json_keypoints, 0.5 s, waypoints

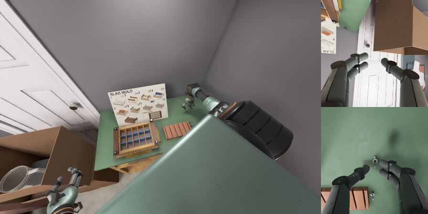R 399 -595 909, 0 -1 -100, -41 -91 1, 21, tips 0 -20 145, 12 18 147, -12 18 147. L 394 240 1142, 91 0 -42, -1 100 -2, 28, tips 0 23 145, 12 -22 146, -12 -22 146. Base. Camera 109 -49 1687, 46 -38 -80, -63 -77 0
{"right": {"points": [399.8, -594.4, 1029.5, 407.5, -576.5, 909.3, 390.9, -613.9, 909.6], "thumb": [0.0, -19.7, 145.5], "index": [11.5, 18.4, 146.9], "middle": [-11.5, 18.4, 146.8]}, "left": {"points": [285.6, 240.2, 1193.0, 394.1, 264.4, 1141.8, 394.6, 216.6, 1142.6], "thumb": [0.0, 23.3, 145.1], "index": [11.5, -21.7, 146.2], "middle": [-11.5, -21.7, 146.1]}, "base": [0.0, 0.0, 0.000]}

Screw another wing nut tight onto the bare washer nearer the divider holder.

{"right": {"points": [399.7, -593.9, 1000.6, 407.6, -575.8, 880.5, 390.8, -613.6, 880.8], "thumb": [0.0, -19.9, 145.5], "index": [11.5, 18.3, 146.9], "middle": [-11.5, 18.7, 146.9]}, "left": {"points": [285.5, 240.1, 1193.0, 394.0, 264.3, 1141.8, 394.5, 216.7, 1142.6], "index": [11.5, -21.8, 146.1], "middle": [-11.5, -21.8, 146.1]}}
